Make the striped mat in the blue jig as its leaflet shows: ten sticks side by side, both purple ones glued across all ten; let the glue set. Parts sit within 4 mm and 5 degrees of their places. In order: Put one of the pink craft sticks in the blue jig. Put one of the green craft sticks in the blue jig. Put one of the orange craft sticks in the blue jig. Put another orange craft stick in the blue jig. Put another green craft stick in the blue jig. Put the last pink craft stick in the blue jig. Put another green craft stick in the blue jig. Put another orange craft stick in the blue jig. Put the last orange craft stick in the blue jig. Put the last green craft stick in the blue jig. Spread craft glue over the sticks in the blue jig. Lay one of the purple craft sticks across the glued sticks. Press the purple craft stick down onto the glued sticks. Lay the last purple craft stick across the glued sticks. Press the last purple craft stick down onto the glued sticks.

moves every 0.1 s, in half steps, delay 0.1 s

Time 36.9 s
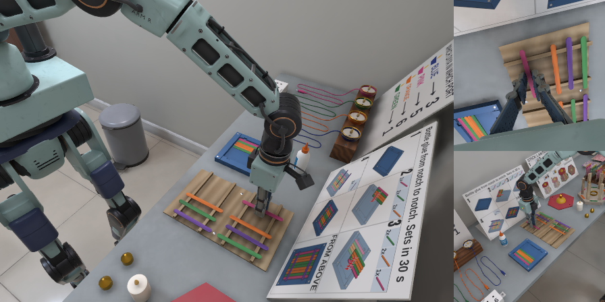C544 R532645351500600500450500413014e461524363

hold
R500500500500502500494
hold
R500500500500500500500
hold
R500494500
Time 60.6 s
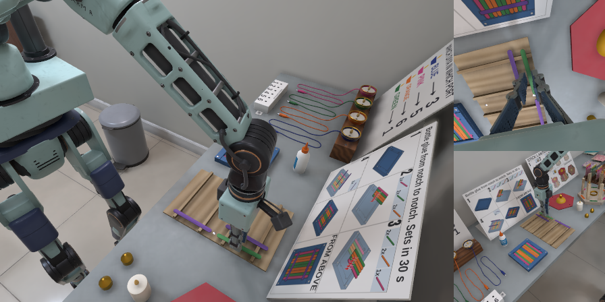C544 R516641327500600500451500413014e452516349

R500514500500502500500
R500518500
R500516500
hold
R500502500
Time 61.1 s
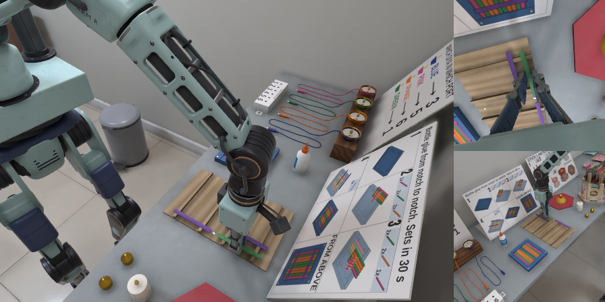C544 R516645327500600500451500413014e453518349

hold
hold
R500500500500500500495
hold
hold
hold
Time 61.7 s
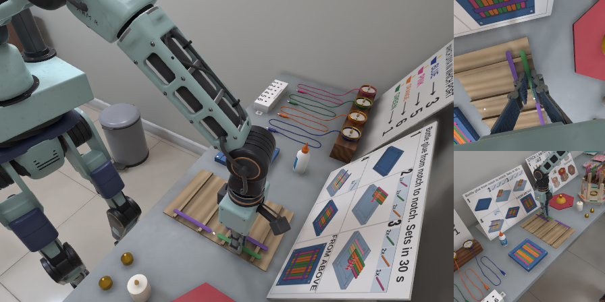C544 R517645327500600500451500413010e453518349

R500494500
R500482500500500500497
R502476513
R503480537
R509486564e505480528
R510492583e509482538
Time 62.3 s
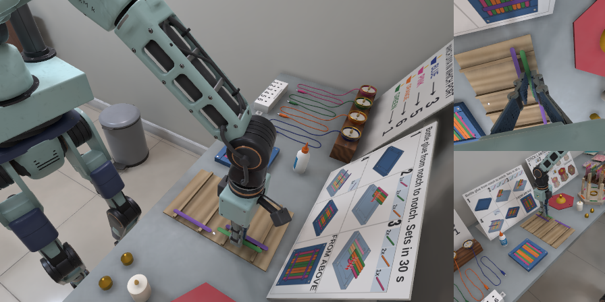C544 R517641330501600500451500413009e452515351

R511494591e511482548
R513494598e513486552
R511496599500502500500
R512498596
R512502596
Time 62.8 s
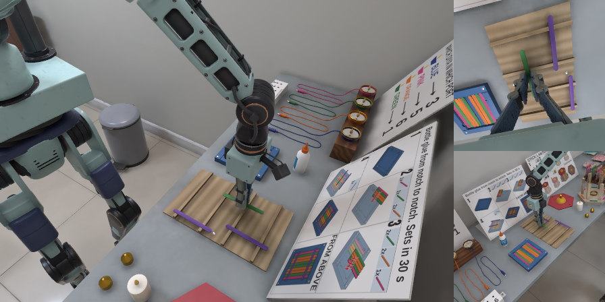C544 R520639355500600500450500413009e455510364

R512502596
R512504596
R511504599
R510506597500502500500
R513506598
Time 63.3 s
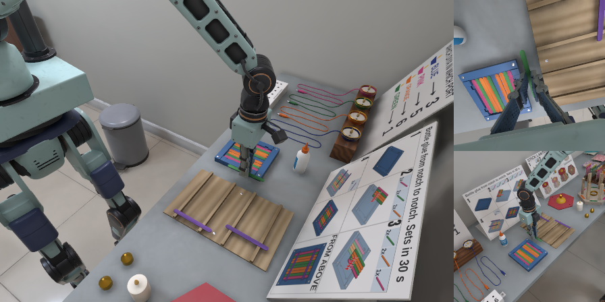C544 R523639381500600500450500414009e458510379

R512510586
R508512572
R505516547
R503516522
R501512504
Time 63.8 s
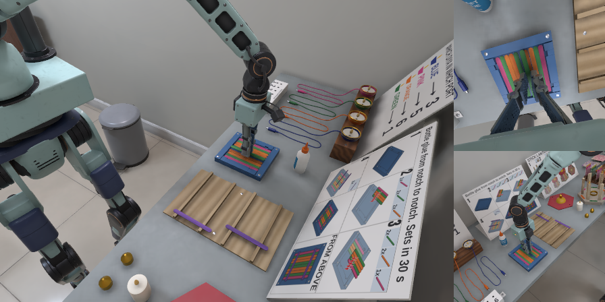C544 R525642402500600500449500414009e460514391

R499506498
hold
hold
R499500498
hold
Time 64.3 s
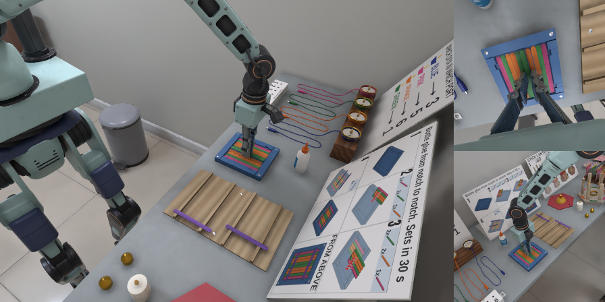C544 R525644403500600500449500414009e461515391

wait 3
R500498500
R501498502
R501498502
hold
hold
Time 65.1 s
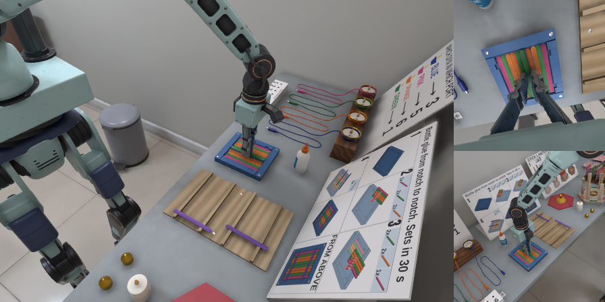C544 R525644403500600500449500414009e461515391

hold
R500502500
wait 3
R499500498
hold
R499500498
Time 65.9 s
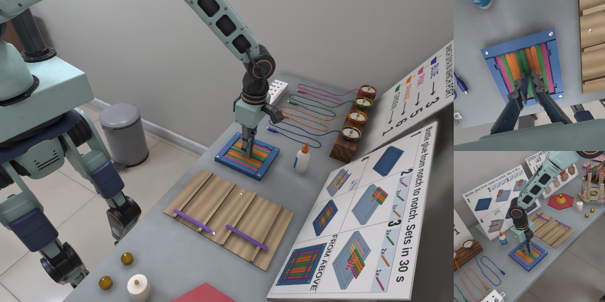C544 R525644403500600500449500414009e461515391

hold
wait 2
R501500502
hold
R501500502
hold
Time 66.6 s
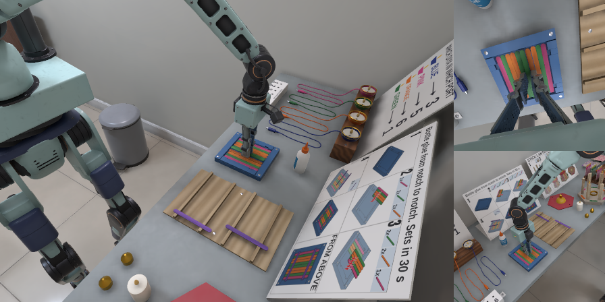C544 R525644403500600500449500414009e461515391

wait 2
R500500500498500501500
R500500500497500502500
hold
R499500498498500501500
hold
